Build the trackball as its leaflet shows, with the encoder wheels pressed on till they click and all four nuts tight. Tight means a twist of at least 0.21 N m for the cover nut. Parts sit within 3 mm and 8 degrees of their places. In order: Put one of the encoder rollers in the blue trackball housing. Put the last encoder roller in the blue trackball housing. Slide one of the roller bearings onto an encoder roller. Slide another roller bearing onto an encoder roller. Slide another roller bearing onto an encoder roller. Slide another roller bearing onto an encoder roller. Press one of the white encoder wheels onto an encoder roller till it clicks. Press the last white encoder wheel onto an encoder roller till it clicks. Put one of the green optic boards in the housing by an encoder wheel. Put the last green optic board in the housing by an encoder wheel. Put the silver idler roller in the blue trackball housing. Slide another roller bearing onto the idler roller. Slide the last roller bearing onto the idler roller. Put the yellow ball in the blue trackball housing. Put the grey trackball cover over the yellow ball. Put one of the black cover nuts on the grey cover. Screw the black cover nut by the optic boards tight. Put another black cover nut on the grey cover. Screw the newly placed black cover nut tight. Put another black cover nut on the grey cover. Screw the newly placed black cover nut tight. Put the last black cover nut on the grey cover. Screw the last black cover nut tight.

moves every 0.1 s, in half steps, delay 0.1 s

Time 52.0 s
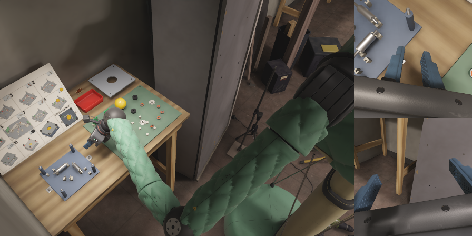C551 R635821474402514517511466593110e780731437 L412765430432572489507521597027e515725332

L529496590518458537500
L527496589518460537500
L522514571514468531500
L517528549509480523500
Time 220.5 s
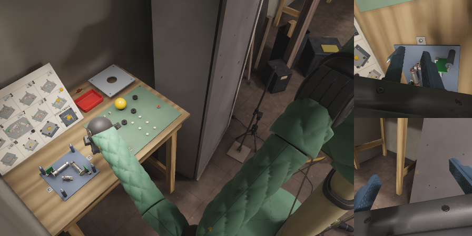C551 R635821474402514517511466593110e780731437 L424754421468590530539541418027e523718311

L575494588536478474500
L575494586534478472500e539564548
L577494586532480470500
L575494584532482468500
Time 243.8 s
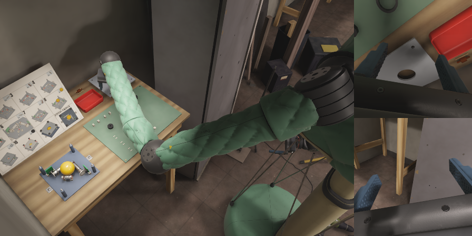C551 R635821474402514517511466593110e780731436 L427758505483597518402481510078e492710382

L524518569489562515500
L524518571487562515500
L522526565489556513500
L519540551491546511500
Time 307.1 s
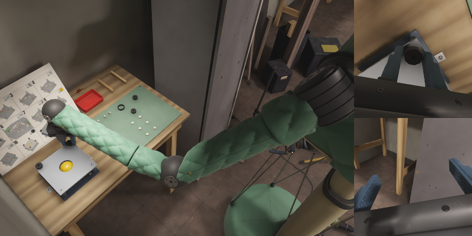C551 R635821474402514517511466593110e780731436 L393761424499600500600501503033e508729375

hold
hold
hold
hold
L502496500498524500500
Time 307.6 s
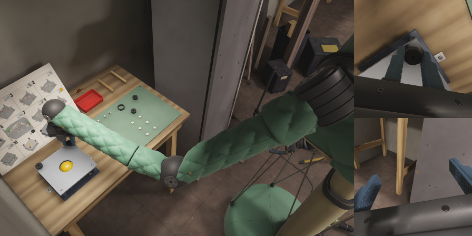C551 R635821474402514517511466593110e780731436 L393761424499600500600501503026e508729375

L502496500498568500500e482478465
L502496500500602500500
L502496500498612500500
L502496500498614500500
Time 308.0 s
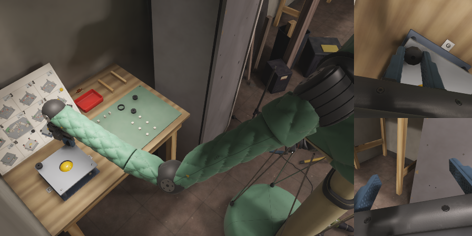C551 R635821474402514517511466593110e780731436 L393761424499600500582501443026e504724366

L502496500498614500500
L504496500498612500500
L504496500498614500500
L504496500498614500500
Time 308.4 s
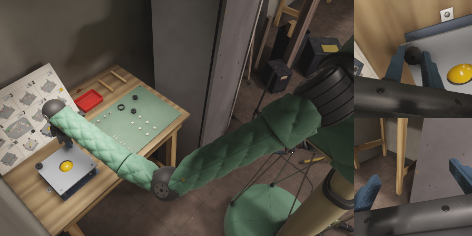C551 R635821474402514517511466593110e780731436 L393761424499600500515501401026e500718357

L504496500496616500500
L504496500496616500500
L504496500496614500500
L504496498498612500500
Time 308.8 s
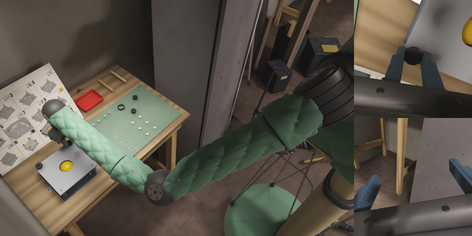C551 R635821474402514517511466593110e780731436 L393761424499600500436500423026e496711351

L504496498498614500500
L504496498498614500500
L502496498498614500500
L502496498498614502500
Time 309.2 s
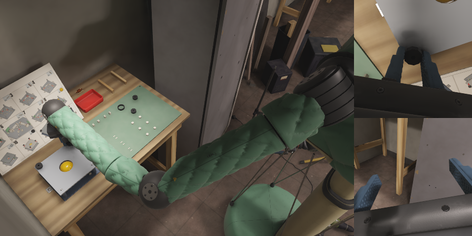C551 R635821474402514517511466593110e780731436 L393761424500600500400500497026e493704346

L502496498498612502500
L502496498498612502500
L502496498498612502500
L502496498498614502500
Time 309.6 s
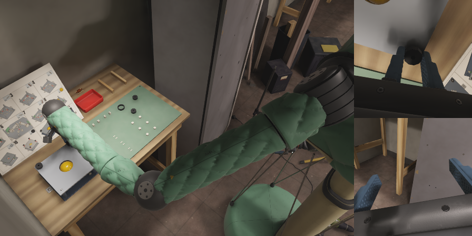C551 R635821474402514517511466593110e780731436 L393761424499600500430499572026e490698343

L502496498498614502500
L502496498498590502500
L502496498498544500500
hold
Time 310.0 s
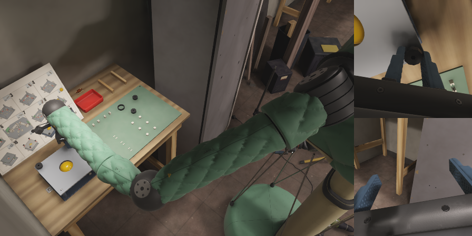C551 R635821474402514517511466593110e780731436 L393761424499600500483499599026e489695341

hold
L500496500498498502510
L500496498498498502507
hold
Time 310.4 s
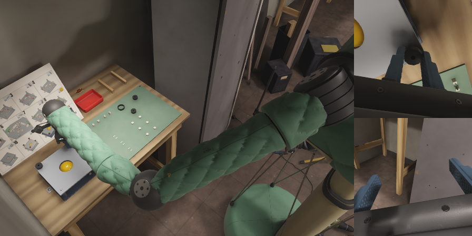C551 R635821474402514517511466593110e780731436 L393762424499600500485500599030e489695341

hold
L504494502500492500500
L504494502500454500500
L504494500500412500500
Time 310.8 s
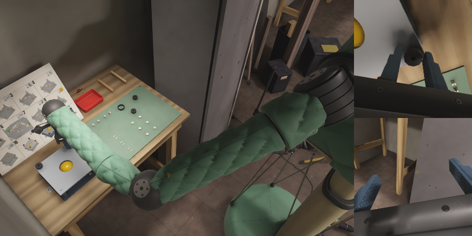C551 R635821474402514517511466593110e780731436 L393761424499600500471500596033e489695342

L504496500500392502500
L504496500500388502500
L502496500502386502500
L502496500502386500500
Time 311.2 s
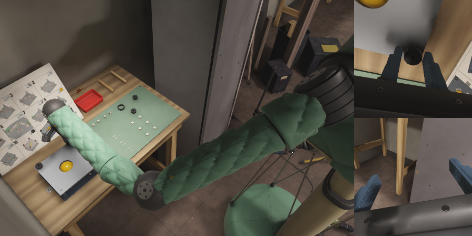C551 R635821474402514517511466593110e780731436 L393761424499600500410499545033e491701344

L502496500500386500500
L502496502500388500500
L504496500500388500500
L504498500502386502500
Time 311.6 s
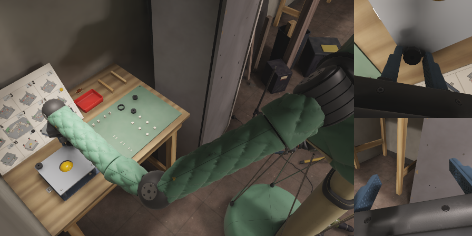C551 R635821474402514517511466593110e780731436 L393761424499600500404499473033e493705347

L504496498500388502500
L502494500500388500500
L502496500500388500500
L504498502500388502500
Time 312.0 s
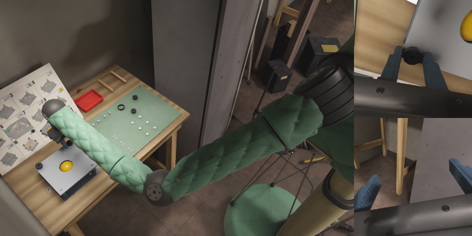C551 R635821474402514517511466593110e780731436 L393761424499600500465499406033e497713353

L504496500500386502500e514528531
L502494500502386502500
L502496500502386500500
L504496500500390500500
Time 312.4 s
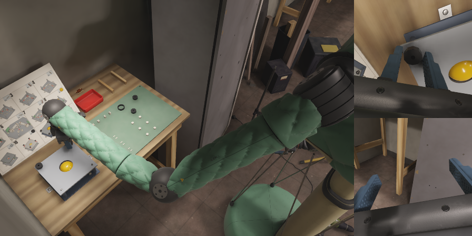C551 R635821474402514517511466593110e780731436 L393761424499600500546500411033e501720359

L502496500500388500500
L502496502500388502500
L504496502500390502500
L504496500500396502500
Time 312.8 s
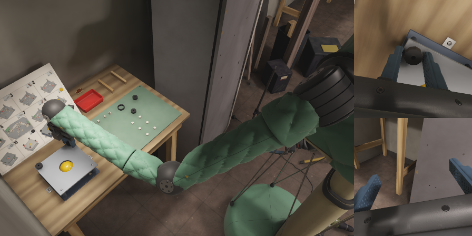C551 R635821474402514517511466593110e780731436 L393762424499600500597501475033e506727370

L502496498500434500500e506508532
hold
hold
L504496500498500500467
